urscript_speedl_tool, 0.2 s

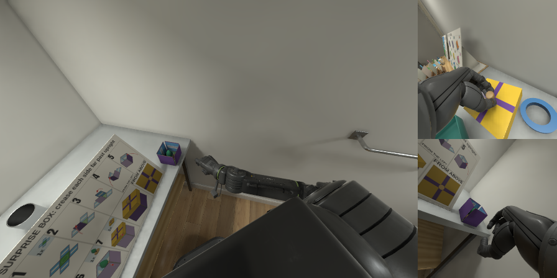R -38 569 326, -36 87 35, -63 -50 60, 11, tips 14 23 90, 14 56 92, 5 36 62, -8 34 56, -18 33 50. L -793 529 -140, -34 93 12, 53 9 84, 12, tips 13 -26 105, 20 -50 106, 6 -51 105, -8 -34 51, -17 -33 46. Base. Head -26 49. Camera 667, 0 75 66, 100 0 0

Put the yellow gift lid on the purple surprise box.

speedl(in_tool([0.000, 0.000, 0.000, 0.00, 0.00, 0.00]), a=5) # right
rq_move(219) # right
set_thumb([0.000, 0.000, 0.000]) # right
set_index([0.000, 0.000, 0.000]) # right
set_middle([0.000, 0.000, 0.000]) # right
set_ring([0.000, 0.000, 0.000]) # right
set_little([0.000, 0.000, 0.000]) # right
speedl(in_tool([0.107, 0.263, -0.048, -0.23, 0.06, 0.62]), a=5) # left
rq_move(255) # left
set_thumb([0.000, 0.000, 0.000]) # left
set_index([0.000, 0.000, 0.000]) # left
set_middle([0.000, 0.000, 0.000]) # left
set_ring([0.000, 0.000, 0.000]) # left
set_little([-0.002, -0.005, -0.009]) # left
set_base([0.000, 0.000, 0.00])
set_head([0.00, 0.00])
